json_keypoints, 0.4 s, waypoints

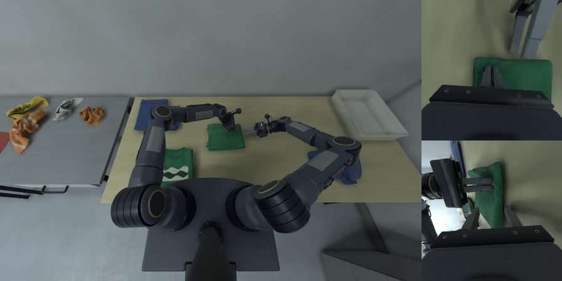R 491 -224 45, 0 88 -47, 3 -47 -88, 57. L 541 -172 24, 0 -57 -82, -100 -4 2, 4. Base. Head 0 62. Camera 38 -2 811, 47 0 -88, 0 -100 0
{"right": {"points": [490.7, -329.4, 101.5, 489.3, -205.5, 78.5, 491.9, -242.0, 10.6]}, "left": {"points": [540.8, -103.3, 122.7, 529.2, -172.6, 24.7, 553.2, -171.8, 24.2]}, "base": [0.0, 0.0, 0.000], "head": [-0.002, 1.083]}

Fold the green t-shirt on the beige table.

{"right": {"points": [490.7, -329.5, 101.5, 489.3, -205.5, 78.5, 491.9, -242.1, 10.6]}, "left": {"points": [540.7, -102.9, 128.2, 528.7, -172.3, 30.2, 553.6, -171.3, 29.6]}, "base": [0.0, 0.2, 0.000], "head": [0.000, 1.083]}
